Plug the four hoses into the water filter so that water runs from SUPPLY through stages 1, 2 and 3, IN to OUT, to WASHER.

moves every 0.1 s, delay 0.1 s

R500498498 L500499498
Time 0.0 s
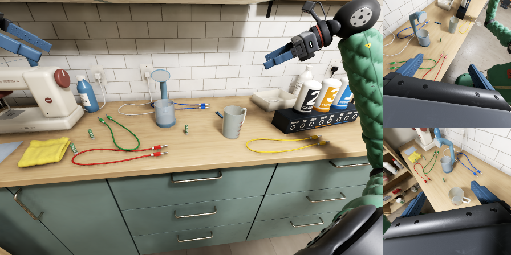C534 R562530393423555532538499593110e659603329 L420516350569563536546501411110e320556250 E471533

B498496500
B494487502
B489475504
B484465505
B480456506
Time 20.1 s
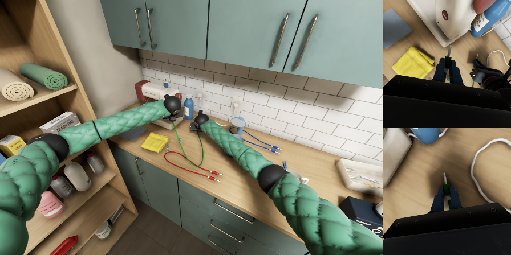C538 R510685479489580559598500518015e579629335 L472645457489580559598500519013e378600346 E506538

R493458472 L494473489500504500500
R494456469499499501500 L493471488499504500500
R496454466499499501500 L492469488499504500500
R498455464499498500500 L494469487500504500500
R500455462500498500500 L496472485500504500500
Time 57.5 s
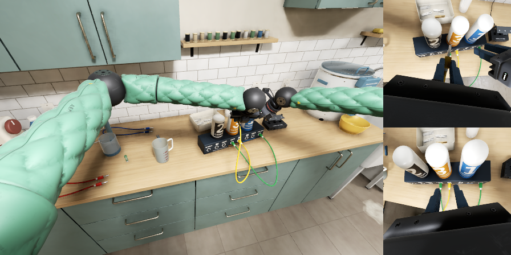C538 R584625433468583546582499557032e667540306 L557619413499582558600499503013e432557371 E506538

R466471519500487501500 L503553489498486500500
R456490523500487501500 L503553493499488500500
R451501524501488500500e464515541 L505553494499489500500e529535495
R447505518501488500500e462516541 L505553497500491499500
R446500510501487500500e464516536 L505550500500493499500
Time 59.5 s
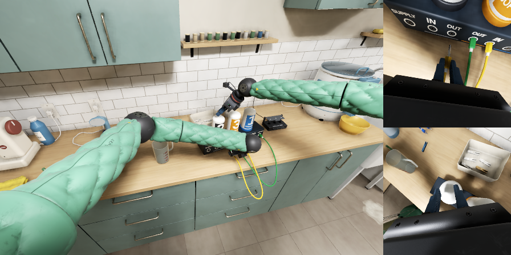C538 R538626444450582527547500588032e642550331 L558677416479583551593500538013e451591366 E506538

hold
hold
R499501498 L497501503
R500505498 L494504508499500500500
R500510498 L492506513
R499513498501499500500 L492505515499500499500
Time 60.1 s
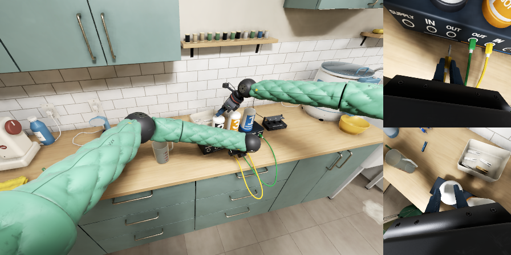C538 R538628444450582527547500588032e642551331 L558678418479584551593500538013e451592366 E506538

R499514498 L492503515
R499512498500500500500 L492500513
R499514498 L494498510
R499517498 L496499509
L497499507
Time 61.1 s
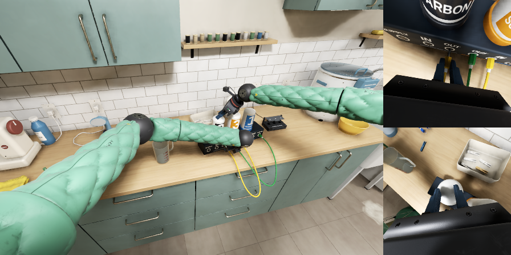C538 R539631446449580530547498588032e643555333 L554681428480584550593500538013e450593367 E506538

L490499515503500501500
L489499517
L488498520
L487499521503499501500
L488499520
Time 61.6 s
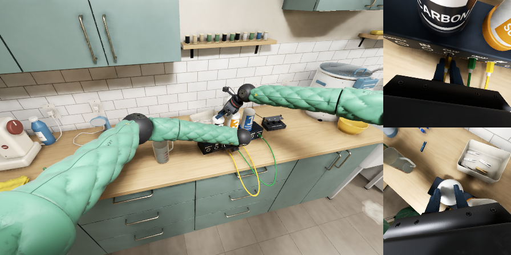C538 R538631447448580530547497588032e642556334 L552681432480584550593500537013e449593368 E506538

L489499516
hold
L490498514
hold
R499516498 L491498513
R499509498498500499500 L494498507502500501500
R499502498500500500500 L498498501501500500500
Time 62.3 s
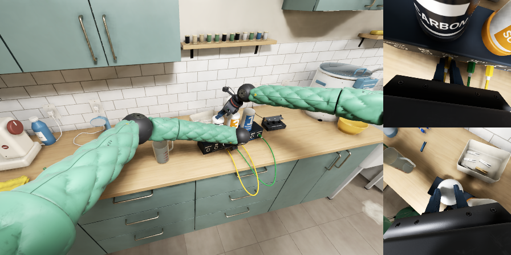C538 R538631447448580530547497588032e641556334 L551681434480584550593500537013e448593368 E506538

R499497498500500500500 L499498499
R498494498 L499498499500500500519
hold
R498494496
hold
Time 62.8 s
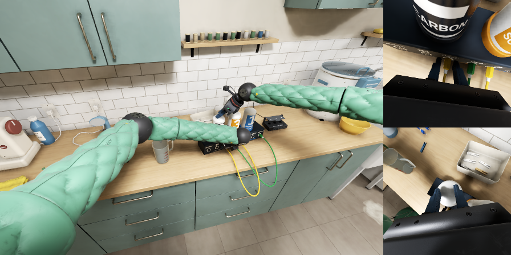C538 R538630444448580530547497588032e643554330 L552681431480584550593500537032e448592365 E506538

R499493495 L499494495
R498482494500502500500 L500484489500501500500
R496468492500505500500e497484502 L499472482500503500500
R494457487500510500500e499470499 L490464477501508500500
R492454482500515500500e499460496 L479465476501512500500
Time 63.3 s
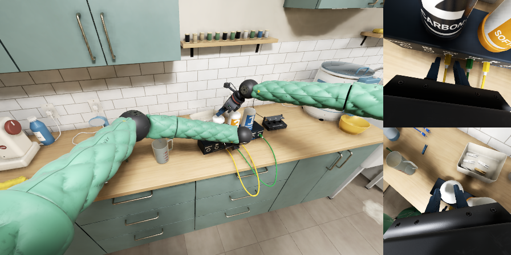C538 R538624442449580531550498587032e644549328 L552675427481584551594500535032e445589366 E506538

R491461477499518499500e499463495 L468473481500515500500e456482504
R492465475499519499500e498465495 L463478487500518500500e451481501
R496477473499518500500e499472495 L459482494500519500500e449483498
R500487471499518500500 L459484499500519500500e448486494
R503498468499519500500 L458483505500518500500e449484492
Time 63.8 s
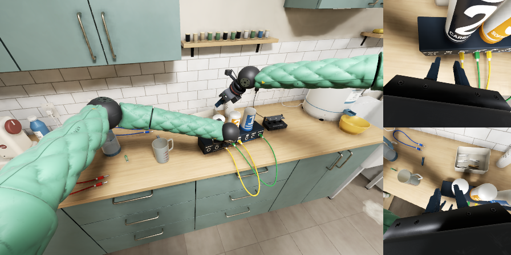C538 R536605432461580545573498568032e647525323 L537661420496583555600500508032e420577368 E506538

R504506464499519500500 L458480510501518500500e450482490
R505516462499518500500 L462475516501518500500
R503521462499518500500 L468470521501518500500
R500527464499519500500 L476465528500518500500
R494529467499519500500 L485462532500517500500e486475496
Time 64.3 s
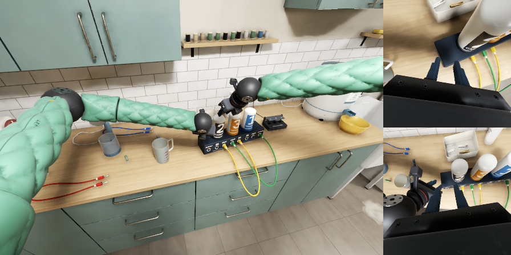C538 R539609414477581554591498541032e651521319 L518650426514582555597500475032e394565363 E506538

R489531470499518500500 L490460535500517500500
R485532473499518501500e479523524 L491461533501516499500
R483533475500518501500e473524527 L493470524501513499500
R480534474500519500500 L495480515501509500500
R479535473499518500500 L498490506
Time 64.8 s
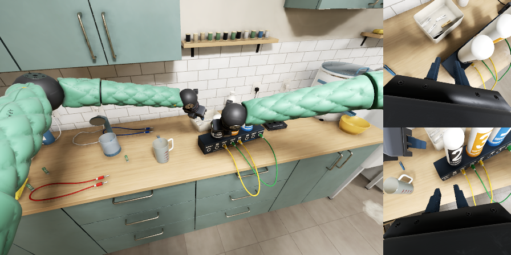C538 R533626399495581558600500509032e645531327 L512631443530582549586500449032e386553360 E506538

R479536473499518500500e465534529 L499496501
R481536474500519500500e465534527
R482533475500517500500e465532524
R488521483500511500500
R496506493 L501498498
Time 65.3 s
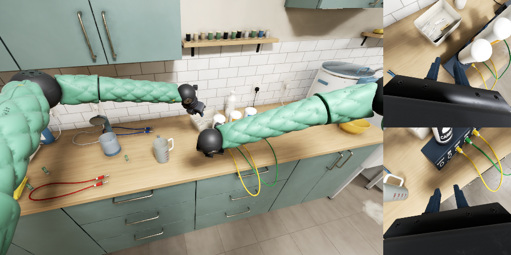C538 R523644386514582556597500476032e629547340 L512629445531582548584500446032e386552360 E506538

hold
hold
hold
hold
L501499499
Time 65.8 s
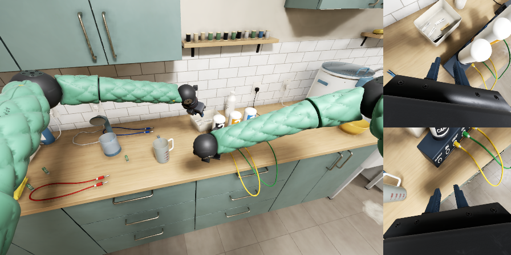C538 R522647385516582556596500473032e627549342 L512629445531582548584500446032e386552360 E506538

R501499499 L502499498
hold
hold
hold
B498502501
B493507506
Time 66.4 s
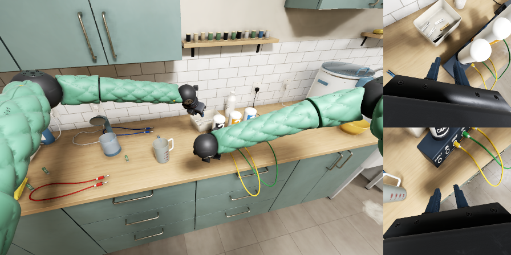C538 R522647385516582556596500473032e627549341 L513629444531582548584500446032e387552360 E506538

B485515514
B476524521
L493496496500500499500 B468531528
B462537535
B457540540
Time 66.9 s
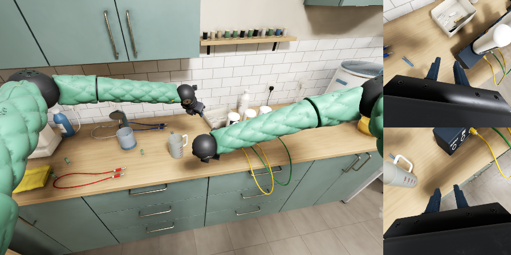C538 R520647383515582556596500473032e627548340 L510629443531582548584500446032e386551360 E506538

B452545543
B450547543
B449549544
B451548544
B455544541
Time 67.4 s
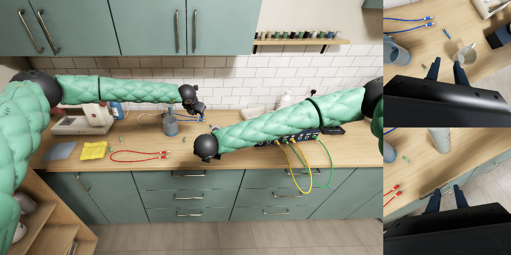C538 R522646384516582556596500473032e632549341 L513629444531582548584500446032e392552364 E506538

B459540538
B464536534
B472528526
B479521519
B487513511
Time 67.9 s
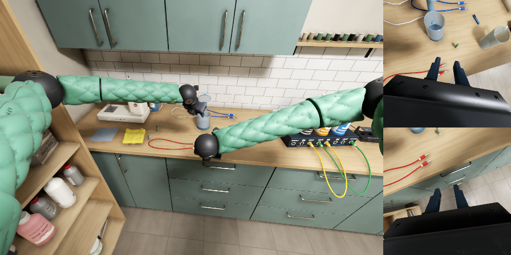C538 R524646385516581556596500473032e632549342 L514629445532582548584500446032e392552363 E506538

hold
hold
hold
hold
R496497496500500500500
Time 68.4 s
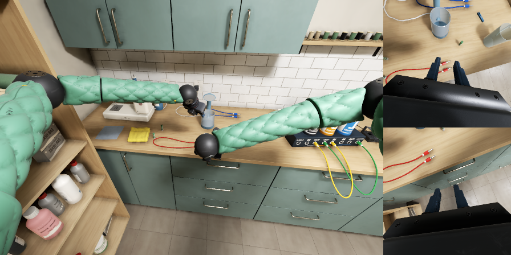C538 R522647385516582555596500473032e627549341 L513630445531582548584500446032e387552360 E506538

hold
hold
hold
hold
R499504511500508500500 L498506508500508500500
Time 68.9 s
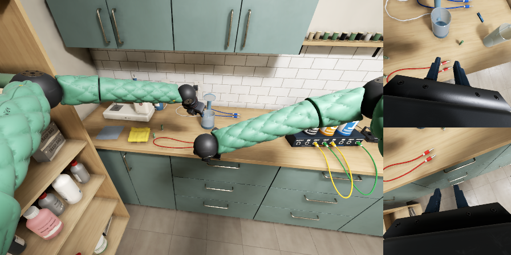C538 R522647385516582555596500473032e628549342 L513629445531582548584500446032e387552360 E506538

R494509521500516500500 L493511517500515500500
R490512527500519500500 L488515522500519500500
R489512528500520500500e467519515 L488515522500520500500e507513503
R490512528501520500500 L488514521501520500500e507524502
R491512527501520500500 L489512521501520500500e510532503
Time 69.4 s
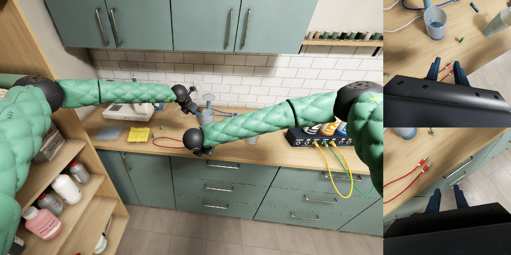C538 R519652397531582548584500446032e617555346 L508636454543582537566500424032e386555359 E506538

R492514529500519500500 L489513521500520500500
R493517532500519500500 L490512523500520500500
R493520538501519500500 L489512525501520500500
R493523540501519500500 L488514526501519500500
R492519538501520500500e452527509 L489517526501520500500
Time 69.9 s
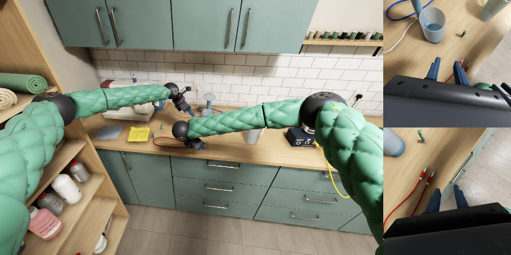C538 R514661414546582535561500421032e601565352 L502643467554582520535500406032e390569360 E506538

R491512533500520500500 L489519526500520501500
R489504528501519500500 L491519523501520501500
R488500523501519500500 L493517519501519500500
R488494519501519500500 L496509511501513500500
R488494516500520500500 L499503503
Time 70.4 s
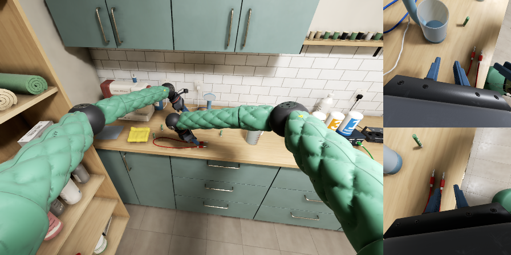C538 R509667430556581517529500404032e581575355 L497654479558581500502499400032e409582363 E506538

R491501515501519500500 L499498499501501501500
R495510513501517500500
R503518509500512500500
R508520505500506500500
R509515501501502500500
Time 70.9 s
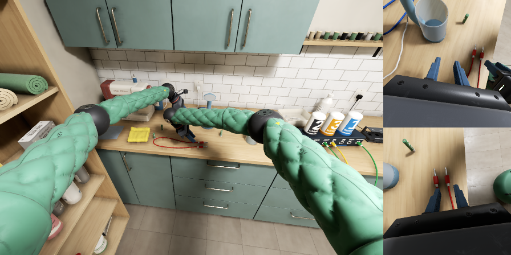C538 R507671437558581500501499400032e564583355 L497654480558582499499500400032e414583364 E506538

hold
R501498498
hold
R501499498
R506503498
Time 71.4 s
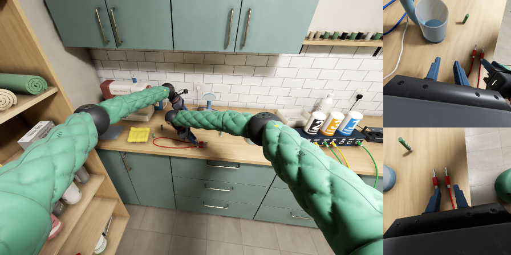C538 R507674437558581500500500400032e563585354 L497654480557582500499500400032e413583364 E506538

R512508498
R519514498
R522518498499500500500
R518520498 L501497498
R510517498
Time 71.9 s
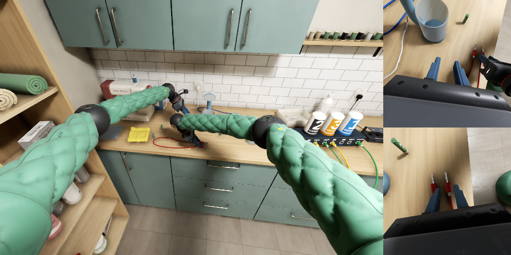C538 R514680437558581500500500400032e568588354 L497654480557582500499500400032e414583364 E506538

R505512498
R502508498
R501504498
hold
hold
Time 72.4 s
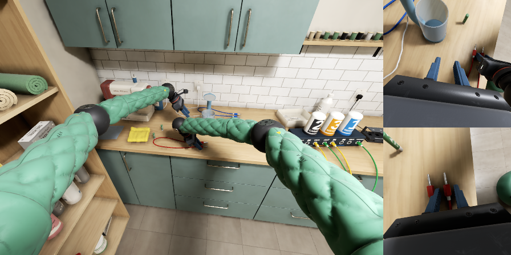C538 R517686437559581500500500400032e568591353 L497654480557582500499500400032e413583364 E506538

R501500499500501500468
hold
hold
hold
R501500497
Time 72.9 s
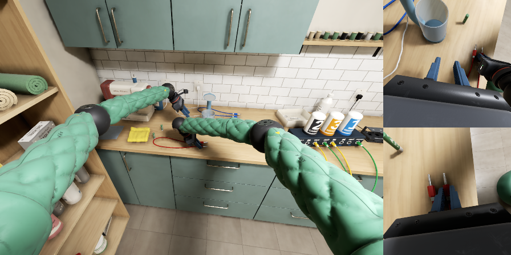C538 R517686438559581499499500400014e567591353 L497654480557582500499500400032e414583365 E506538

hold
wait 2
R503485493 L501494483500501500500
R506471486500499501500 L503494467500502499500
R512467473 L507504458500502499500
R518473460 L514517455500502499500
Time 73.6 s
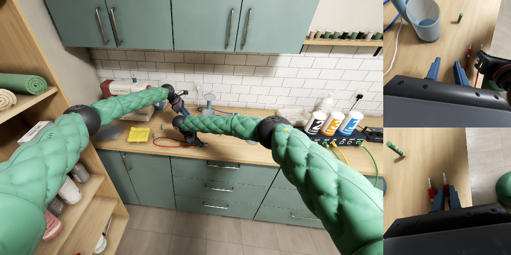C538 R518680434558581501501500400013e572588353 L497654471558581499498500400032e406582362 E506538

R525476457499500500500 L518524454500502500500
R527472464 L518524455
R526463475499500500500 L517525462
R521457485499499500500 L515525473
R515455488 L513526482e517517502
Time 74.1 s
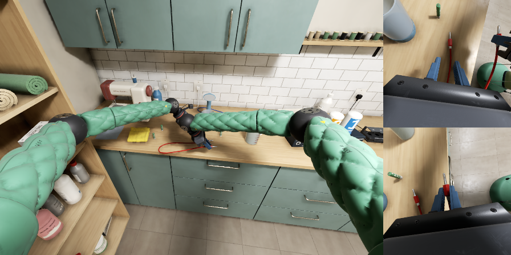C538 R529665418558582501502500400013e596579352 L505666451558581498496500400032e393588358 E506538

R508463486500499499500 L512521490500501499500
R503478489 L508510496
R501491495
hold
hold
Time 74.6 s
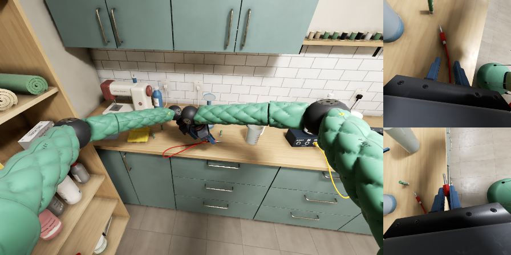C538 R532653414559581502503500400013e604570350 L509674448559581497495500400032e395592357 E506538

hold
hold
L500497498
R500498498
hold
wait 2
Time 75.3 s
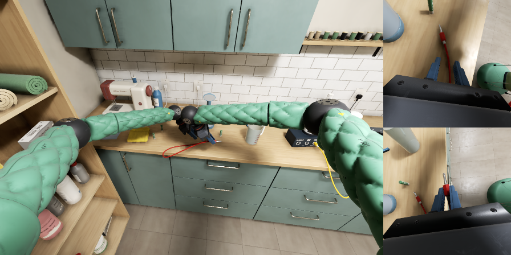C538 R532653413559581502503500400013e604570350 L509674448559581497495500400032e395592357 E506538

L509500501500496500500
L519502503500491500500
L531504505500486500500
L537506507500484500500
L538510507500487500500
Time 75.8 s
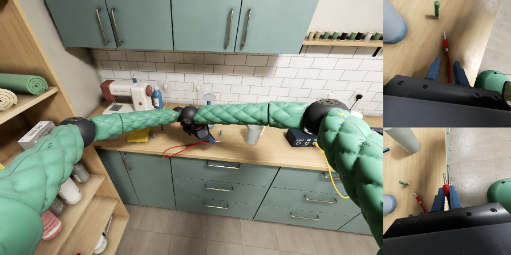C538 R532653413559581502503500400013e605570350 L518676450559581505509500400032e399592358 E506538

L533514506501492501500
L523517504
L515518502
L507516500
L503510499
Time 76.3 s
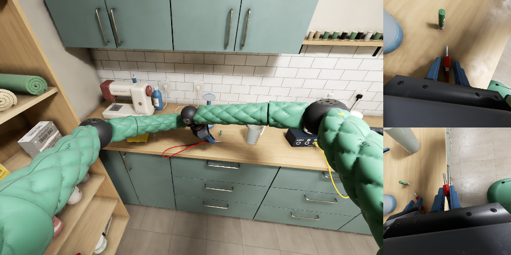C538 R531653413559581502503500400013e604570350 L530684453557581511519500402032e412596361 E506538

L501504498
hold
hold
L501500498500500500468
hold
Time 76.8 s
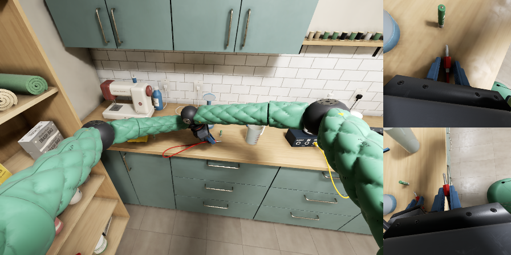C538 R531653414559581502503500400013e604570350 L531687453558581511519500402032e414598361 E506538

hold
L500500500
hold
hold
hold
R506496498500498501500 L500494498500498500500
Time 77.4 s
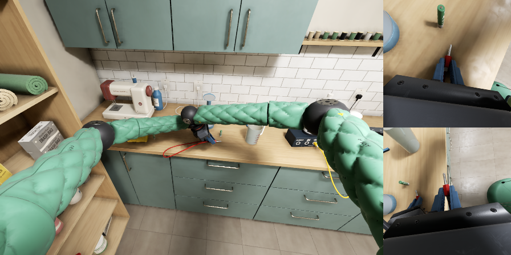C538 R531653414559581502503500400013e604571351 L531687453558581511519500402015e414598361 E506538

R513493497500495501500 L499487497500497500500
R524488494500491500500e520488494 L499476494500495500500
R534484492500487500500 L500468490500493501500
R542480490500483500500 L501464486500489501500e493472506
R546479490500482501500 L502466482500486500500
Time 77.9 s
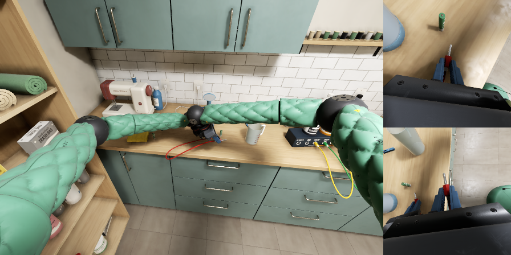C538 R540649412558581509515500401013e614565346 L530679450557581515526500403015e409591361 E506538

R546479491500481500500 L503472479500483500500
R543480492500481500500 L503477478500482500500
R535481494500481500500 L504479477500481500500
R530483495499481500500e533484477 L502481476500481500500e503491503
R526483495500480500500 L503482475499481500500e501494501
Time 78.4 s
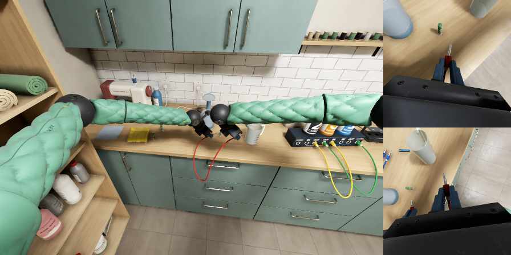C538 R561639409551581528547500412013e638554334 L531666442550581532553500415015e401572364 E506538

R524482496500480500500 L503483474499481500500
R524483495500481500500 L505484473500481500500
R523482495500481500500 L507488472500481500500
R523483495500481500500e528491472 L508489471500481500500
R521484496500481500500e525492473 L509490470500481500500
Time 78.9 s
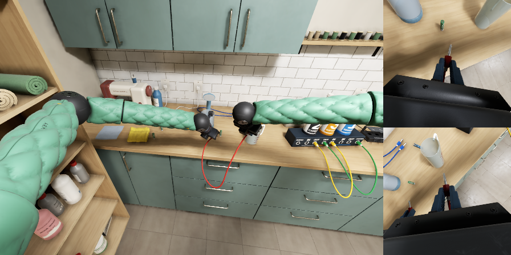C538 R575631407538582543575500434013e656546319 L533658429537581546578500438015e400571364 E506538

R517485497500481500500e523495474 L509491470500482500500
R512487499500481500500e518497478 L508492470500482500500
R507488501501480500500e516497480 L508491470500481500500
R503490501501480501500 L508491469500481500500
R501489501500480500500 L508490469500481501500
